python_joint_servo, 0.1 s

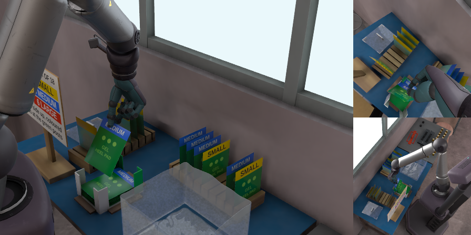R joints 15 28 53 110 -25 50 28, 376 201 173, -53 -13 -83, 77 33 -55, 0, tips 15 40 124, 16 54 125, 6 45 64, -10 42 58, -22 41 53. Torso joints 683. Base. Camera 51 -711 707, 43 77 -48, 87 -49 1
arm.servo_j([0.269, 0.486, 0.918, 1.924, -0.432, 0.868, 0.495])
arm.gripper.move(0.000)
arm.move_thumb(0.015, 0.040, 0.124)
arm.move_index(0.016, 0.054, 0.125)
arm.move_middle(0.006, 0.045, 0.064)
arm.move_ring(-0.010, 0.042, 0.058)
arm.move_little(-0.022, 0.041, 0.053)
torso.move(0.683)
base.move(0.000, 0.000, 0.000)

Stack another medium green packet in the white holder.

arm.servo_j([0.280, 0.481, 0.911, 1.939, -0.438, 0.850, 0.495])
arm.gripper.move(0.001)
arm.move_thumb(0.016, 0.047, 0.122)
arm.move_index(0.017, 0.047, 0.123)
arm.move_middle(0.006, 0.044, 0.065)
arm.move_little(-0.021, 0.041, 0.052)
